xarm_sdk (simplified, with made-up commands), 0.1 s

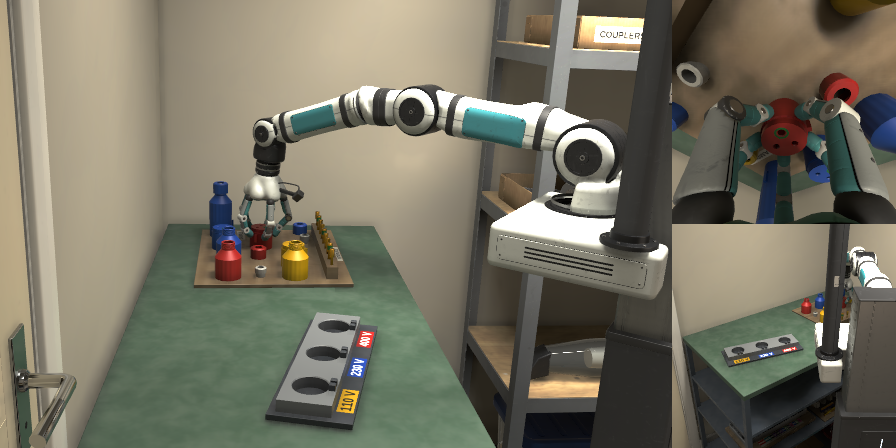R 836 -1 54, 10 0 -99, 79 60 8, 50, tips 0 -33 146, 32 -10 146, 20 27 146, -20 27 146, -31 -10 146. Base. Camera -265 1391 581, 51 -81 -27, -84 -55 4
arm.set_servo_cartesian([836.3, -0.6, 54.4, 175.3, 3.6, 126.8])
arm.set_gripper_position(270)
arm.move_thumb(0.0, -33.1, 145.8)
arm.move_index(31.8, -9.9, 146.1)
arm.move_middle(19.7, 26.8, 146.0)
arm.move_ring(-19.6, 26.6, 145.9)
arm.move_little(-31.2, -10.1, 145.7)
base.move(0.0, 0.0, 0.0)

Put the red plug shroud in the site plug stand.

arm.set_servo_cartesian([835.8, -0.1, 62.1, 175.4, 3.6, 127.3])
arm.set_gripper_position(189)
arm.move_thumb(0.0, -8.1, 132.7)
arm.move_index(-2.7, 0.8, 124.7)
arm.move_middle(-2.1, -2.5, 124.7)
arm.move_ring(2.0, -2.1, 125.4)
arm.move_little(2.6, 0.8, 125.9)
